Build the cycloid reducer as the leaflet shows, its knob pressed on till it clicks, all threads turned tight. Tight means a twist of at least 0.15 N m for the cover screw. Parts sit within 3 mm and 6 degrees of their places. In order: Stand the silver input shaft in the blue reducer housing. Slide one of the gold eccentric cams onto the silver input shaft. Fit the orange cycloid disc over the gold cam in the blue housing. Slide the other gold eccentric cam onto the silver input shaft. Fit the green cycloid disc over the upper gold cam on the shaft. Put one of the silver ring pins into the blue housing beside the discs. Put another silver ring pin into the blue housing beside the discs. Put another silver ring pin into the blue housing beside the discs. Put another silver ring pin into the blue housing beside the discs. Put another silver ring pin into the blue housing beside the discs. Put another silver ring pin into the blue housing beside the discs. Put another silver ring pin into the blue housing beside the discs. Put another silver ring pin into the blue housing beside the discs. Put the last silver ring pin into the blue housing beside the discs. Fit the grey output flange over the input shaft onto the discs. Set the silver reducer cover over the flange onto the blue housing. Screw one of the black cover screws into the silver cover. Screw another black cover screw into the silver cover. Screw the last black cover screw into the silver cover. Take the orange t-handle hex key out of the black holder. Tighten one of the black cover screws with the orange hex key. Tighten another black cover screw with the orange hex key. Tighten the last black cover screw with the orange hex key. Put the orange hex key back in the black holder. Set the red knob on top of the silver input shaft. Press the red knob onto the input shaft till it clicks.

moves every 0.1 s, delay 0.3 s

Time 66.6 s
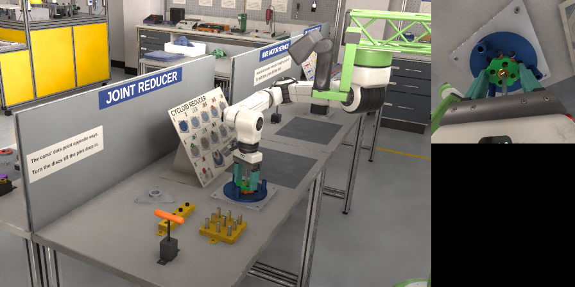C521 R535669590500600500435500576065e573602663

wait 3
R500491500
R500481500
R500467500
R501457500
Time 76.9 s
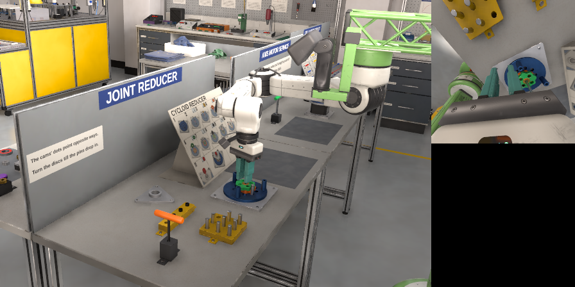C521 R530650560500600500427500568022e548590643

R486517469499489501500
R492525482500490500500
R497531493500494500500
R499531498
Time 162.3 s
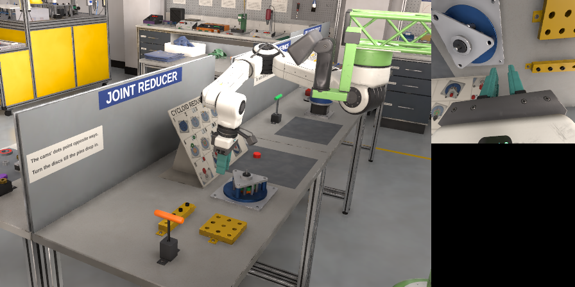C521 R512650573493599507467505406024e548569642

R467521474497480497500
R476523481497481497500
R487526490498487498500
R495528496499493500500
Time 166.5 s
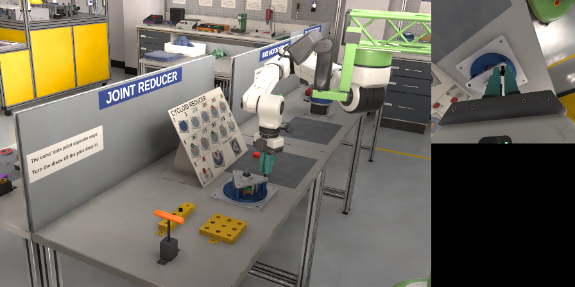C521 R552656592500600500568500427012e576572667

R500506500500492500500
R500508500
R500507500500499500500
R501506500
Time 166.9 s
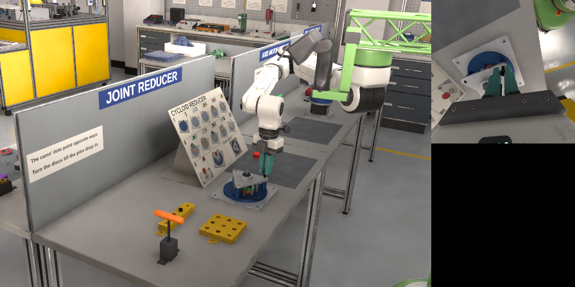C521 R552657592500600500579500439012e575572666

hold
R500501500
hold
hold
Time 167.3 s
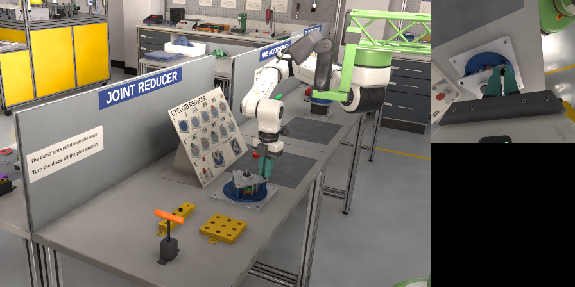C521 R552660592500600500581500442012e575574666

R500501500500525500500
R500501500500550500500
R500501500500562500500e505517504
R500501500500563500500
R500501500500563500500
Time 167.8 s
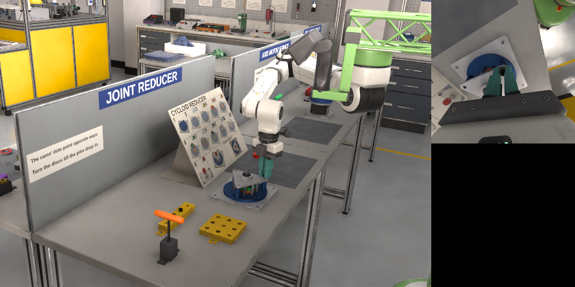C521 R552660592500600500566500425012e575575666

R500501499500564500500e504518502
R500501499500564500500
R500501499500563500500
R500501500500563500500e505518501
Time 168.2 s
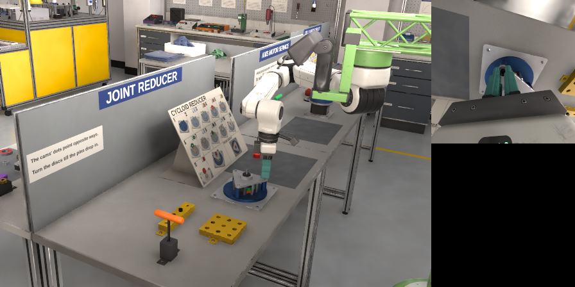C521 R552660592500600500484500401012e577581667

R500501500500564500500
R500501500500564500500
R500501500500563500500e505521499
R500501500500563500500
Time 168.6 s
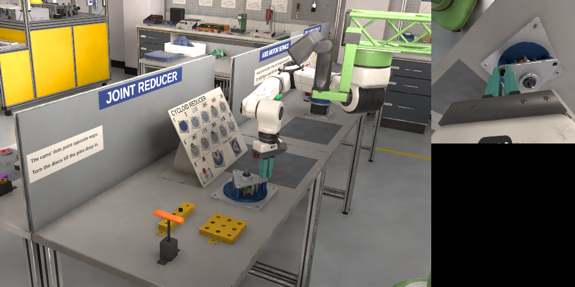C521 R552660591500600500413500451012e578588668

R499501500500564500500
R499501500500564500500e506523498
R499501500500563500500
R500501500500563500500
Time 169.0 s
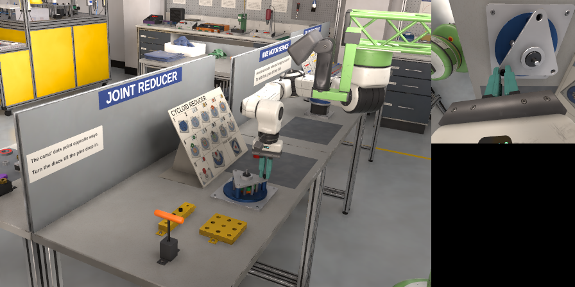C521 R551660591500600500407500537012e581595668

R500501500500563500500e507524497
R500501500500564500500
R500501500500564500500
R500501500500563500500e508527493
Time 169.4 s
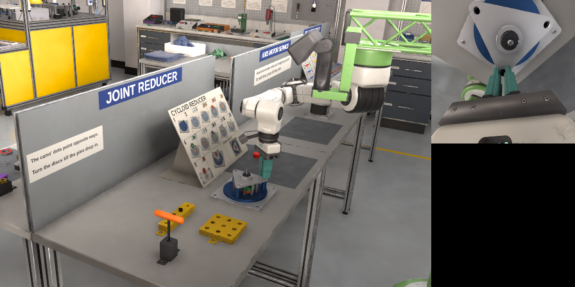C521 R551660591500600500471500596012e583604668

R500501500500563500500
R500501500500564500500
R500501500500564500500
R500501500500563500500e508530488
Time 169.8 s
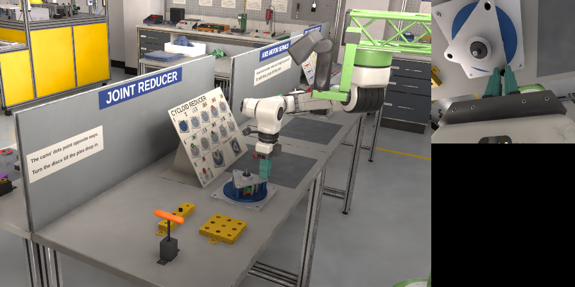C521 R551660592500600500557500582012e586614666

R500501500500559500510
R500501500500539500506
R500501500500516500500
hold
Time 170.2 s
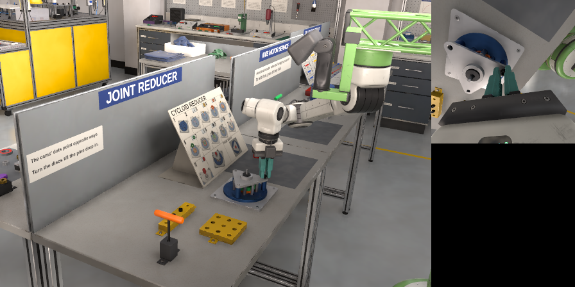C521 R552660592500600500600500508012e589625662

hold
hold
R500499500500496500500
R500499500500476500500
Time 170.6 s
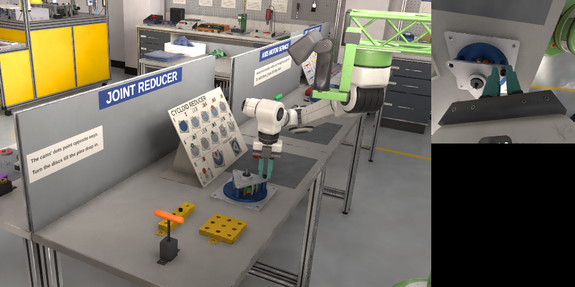C521 R552661592500600500599500484018e590630659

R500499500500453500500
R501499500500440500500e493474511
R500499500500438500500
R500499500500438500500
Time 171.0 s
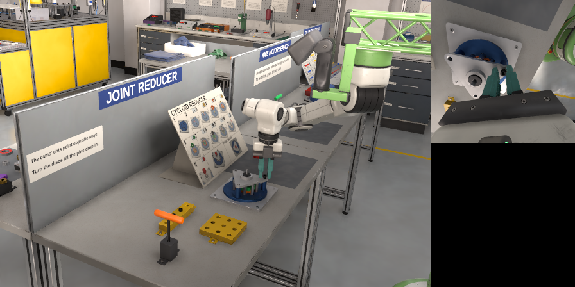C521 R551661592500600500600500506018e590628660

R500499500500438500500
R500499499500437500500e493476506
R500499499500437500500
R500499500499438500500
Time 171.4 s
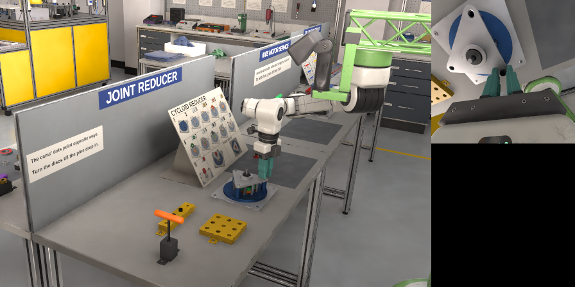C521 R551660592500600500558500581018e586617665

R500499500500438500500
R500500500500438500500e495480503
R501500500500437499500
R500500500500437500500
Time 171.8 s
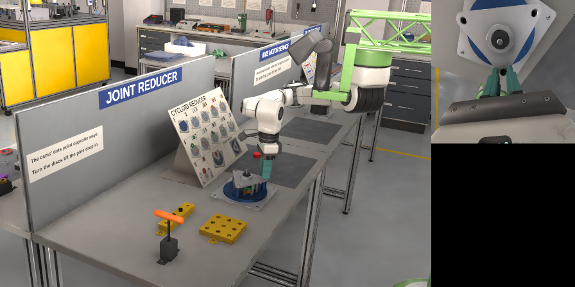C521 R551660592500600500474500596018e584606667

R500499500500437500500e495481501
R500499500500438500500
R500500500500438499500
R500500500500438499500
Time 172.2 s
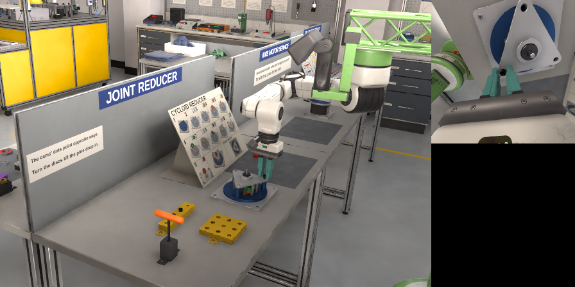C521 R551660591500600500408500539018e581597668

R500499500499438500500e497483499
R501499500499437500500
R501500500500437500500
R500500500500438500500e496486498
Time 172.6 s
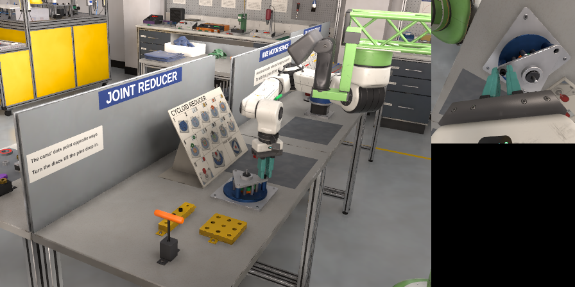C521 R551660592500600501411500454018e579589668

R500500500500438500500
R500499500500438500500
R500499500500437500500e496486497
R500500500500437500500
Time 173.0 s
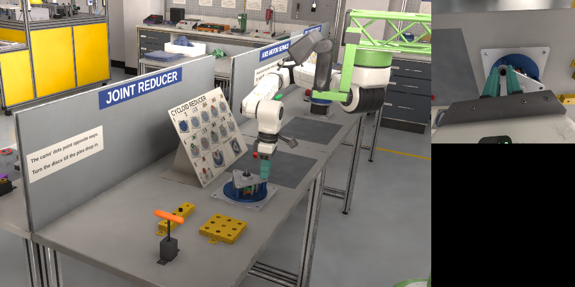C521 R552660592500600500480500402018e577582668

R500500500500441500482
R500500500500461500500
R500500500500482500500
hold
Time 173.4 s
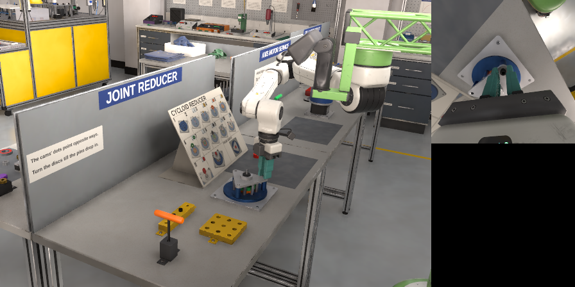C521 R551660592500600500564500423018e576577667

R500499500500499500500
hold
hold
hold
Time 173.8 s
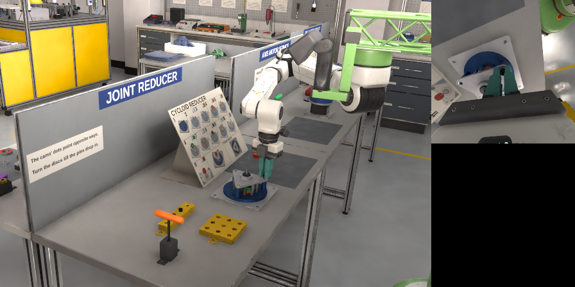C521 R552660591500600500582500442011e575574666

hold
R500499500500525500500e502508501
R500500500500550500500
R500500500500561500500
R500500500500562500500
R500500500500563500500e504516503
R500500500500563500500
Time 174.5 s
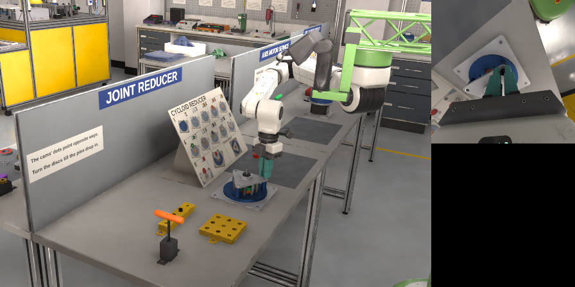C521 R551660591500600500558500418011e576577667

R500500500500563500500
R500500500500563500500e505518502
R500500500500563500500
R500500500500563500500
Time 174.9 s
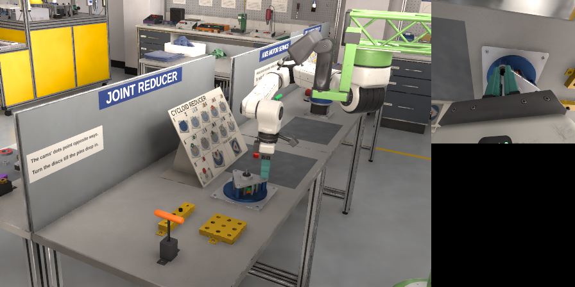C521 R551660592500600500473500404011e577583668

R500500500500563500500
R500500500500562500500e505519500
R500500500500562500500
R500500500500563500500
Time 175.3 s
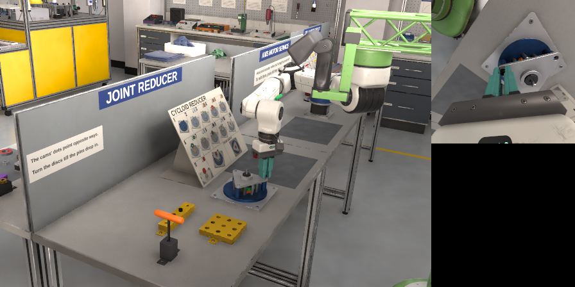C521 R551660592500600500408500461011e579590668

R500500500500563500500e506522499
R500500500500563500500
R500500500500563500500
R500500500500563500500e506523496
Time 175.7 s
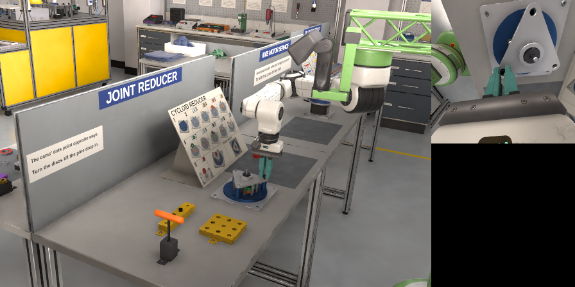C521 R552660592500600500412500548011e581597668

R500500500500563500500
R500500500500563500500
R500500500500563500500e507525494
R500500500500563500500
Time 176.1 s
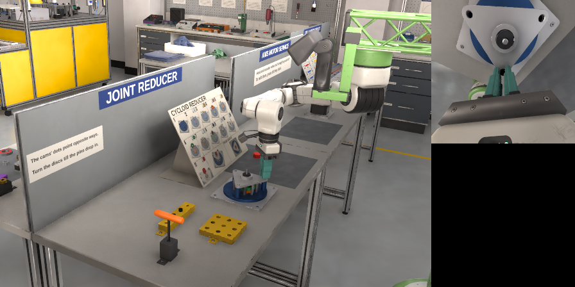C521 R552660592500600500483500598011e584606667

R500500500500562500500
R500500500500562500500e508528490
R500500500500563500500
R500500500500559500510
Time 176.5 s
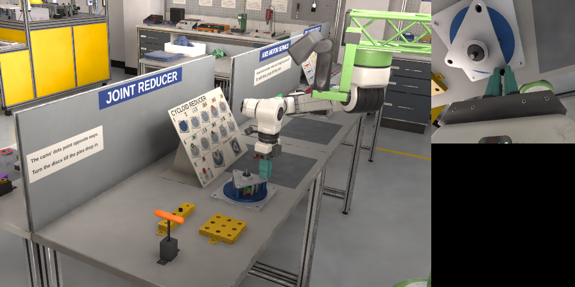C521 R552660592500600500566500575011e586617665

R500500500500538500506
R500500500500515500500
hold
hold
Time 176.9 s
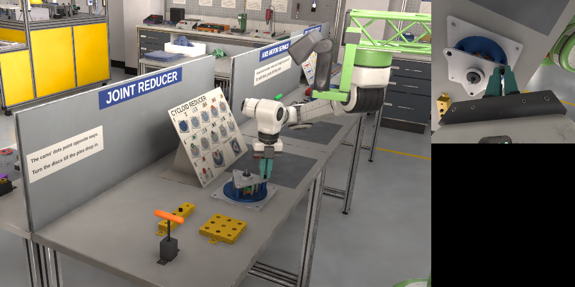C521 R552660591500600500600500497011e589628660

hold
R500499500500496500500
R500499500500475500500
R500500500500452500500
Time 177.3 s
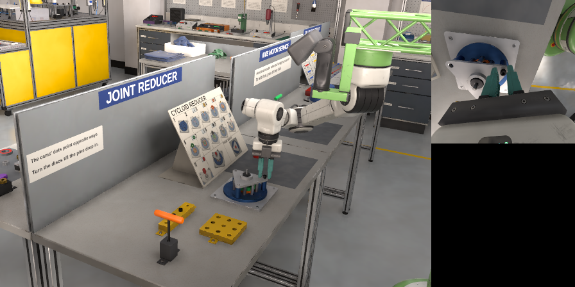C521 R551661592500600500599500484017e590629659

R500500500500440500500e494475511
R500499500500438500500
R500499499500438500500
R500500500500438500500
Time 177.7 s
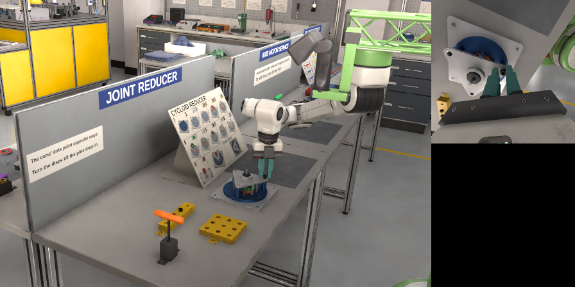C521 R551660592500600500598500518017e588624662

R501500500499438500500e495477506
R501499500499438500500
R500499500499437500500
R500500500500437500500
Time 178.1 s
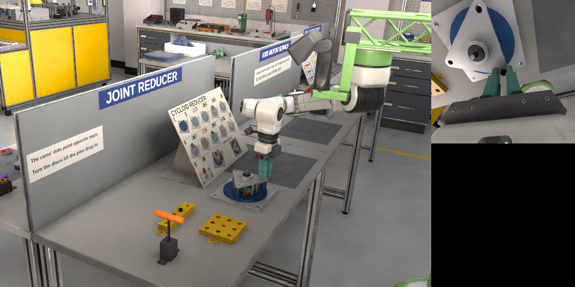C521 R551660591500600501549499587017e585613665

R500500500500438500500e495481503
R500499500500438500500
R500499500500438500500
R500500500500437500500
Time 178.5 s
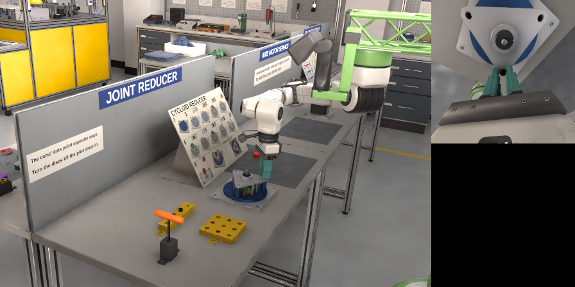C521 R551661592500600500462500593017e583603668

R500500500499437500500e497482501
R500500500499438500500
R500499500500438500500
R500499500500437500500e494482497
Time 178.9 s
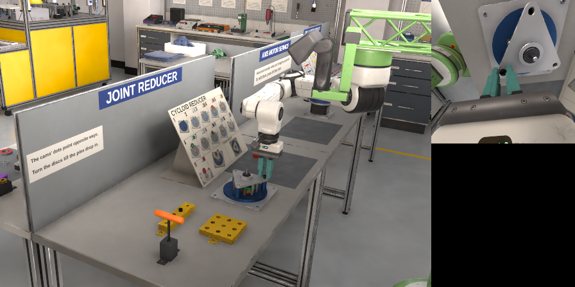C521 R551660592500600501404500529017e580595668

R501500500500437500500
R501500500500438500500
R500499500500438500500e495485498
R500499500500438500500
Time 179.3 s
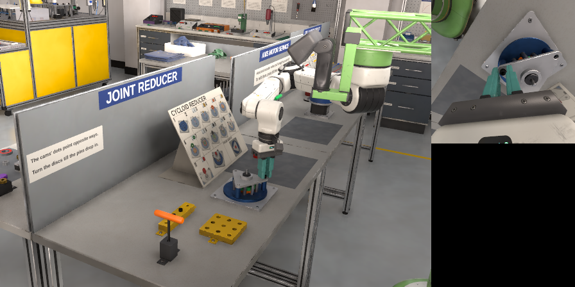C521 R551660592500600500417500444017e578587668

R500500500500437500500
R500500500500437500500e496487497
R500500500500438500500
R500499500500442500483
